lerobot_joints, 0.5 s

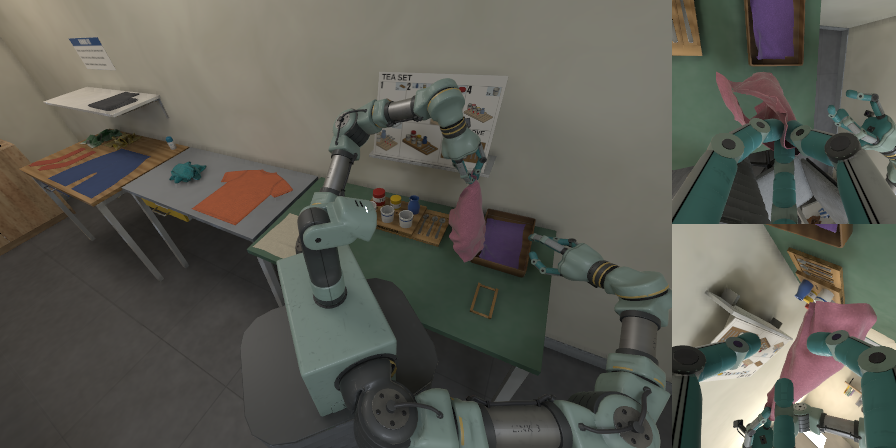R joints 80 22 -68 64 -65 71 1, 616 43 241, -3 95 -31, -99 -6 -9, 45, tips 0 -31 147, 27 15 147, -27 16 147. L joints 134 46 -99 97 -101 106 3, 504 220 394, 37 -18 -91, 88 -25 41, 0, tips 0 7 148, 7 -4 148, -8 -4 149. Torso joints 272. Base. Camera -11 -360 892, 15 74 -66, 95 -30 -13
{"right_j1.pos": 80.2, "right_j2.pos": 22.4, "right_j3.pos": -68.4, "right_j4.pos": 64.4, "right_j5.pos": -64.7, "right_j6.pos": 70.7, "right_j7.pos": 0.8, "right_grip.pos": 32, "right_thumb_x.pos": 0.0, "right_thumb_y.pos": -30.8, "right_thumb_z.pos": 146.8, "right_index_x.pos": 26.5, "right_index_y.pos": 15.1, "right_index_z.pos": 146.8, "right_middle_x.pos": -26.7, "right_middle_y.pos": 15.5, "right_middle_z.pos": 146.8, "left_j1.pos": 134.3, "left_j2.pos": 45.6, "left_j3.pos": -98.8, "left_j4.pos": 97.2, "left_j5.pos": -101.1, "left_j6.pos": 105.5, "left_j7.pos": 3.0, "left_grip.pos": 0, "left_thumb_x.pos": 0.0, "left_thumb_y.pos": 6.8, "left_thumb_z.pos": 147.8, "left_index_x.pos": 7.4, "left_index_y.pos": -3.9, "left_index_z.pos": 148.2, "left_middle_x.pos": -7.9, "left_middle_y.pos": -4.2, "left_middle_z.pos": 148.6, "t1.pos": 272.3, "forward.pos": 0.0, "left.pos": 0.0, "turn_left.pos": 0.0}

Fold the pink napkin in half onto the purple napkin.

{"right_j1.pos": 80.2, "right_j2.pos": 22.4, "right_j3.pos": -68.4, "right_j4.pos": 64.4, "right_j5.pos": -64.7, "right_j6.pos": 70.6, "right_j7.pos": 0.8, "right_grip.pos": 32, "right_thumb_x.pos": 0.0, "right_thumb_y.pos": -31.2, "right_thumb_z.pos": 147.1, "right_index_x.pos": 26.9, "right_index_y.pos": 15.2, "right_index_z.pos": 146.9, "right_middle_x.pos": -27.1, "right_middle_y.pos": 15.9, "right_middle_z.pos": 146.8, "left_j1.pos": 134.4, "left_j2.pos": 43.8, "left_j3.pos": -99.9, "left_j4.pos": 94.6, "left_j5.pos": -101.6, "left_j6.pos": 107.1, "left_j7.pos": 24.2, "left_grip.pos": 38, "left_thumb_x.pos": 0.0, "left_thumb_y.pos": -27.2, "left_thumb_z.pos": 121.3, "left_index_x.pos": -32.6, "left_index_y.pos": 19.4, "left_index_z.pos": 106.7, "left_middle_x.pos": 33.8, "left_middle_y.pos": 19.1, "left_middle_z.pos": 105.9, "t1.pos": 273.0, "forward.pos": 0.1, "left.pos": 0.0, "turn_left.pos": 0.0}
